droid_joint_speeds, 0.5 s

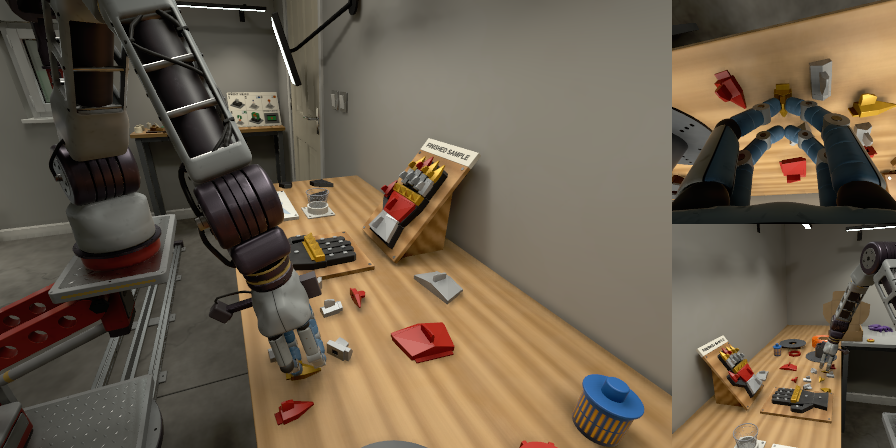R joints 61 33 111 25 28 -161, 604 -467 33, 25 -5 -97, 19 98 0, 3, tips 18 -10 147, 18 9 148, -18 7 147, -18 -7 147. Torso joints 393. Base. Camera 519 -801 409, 33 84 -43, 93 -36 0

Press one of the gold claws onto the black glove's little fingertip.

[0.00, -0.05, 0.00, -0.04, 0.04, 0.05, 1.00, 0.000, 0.050, -0.035, 0.000, -0.065, -0.057, 0.000, -0.066, -0.055, 0.000, 0.066, -0.056, 0.000, 0.000, 0.000, 0.000]
